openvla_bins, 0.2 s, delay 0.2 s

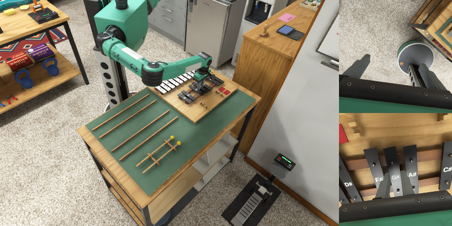R 199 -172 1466, 0 65 76, -72 53 -45, 23. L 172 -768 1644, 0 65 76, -33 71 -62, 110. Base. Camera 1054, 0 -65 -76

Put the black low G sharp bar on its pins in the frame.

128 129 129 128 127 129 88 128 128 128 128 128 128 255 128 128 128
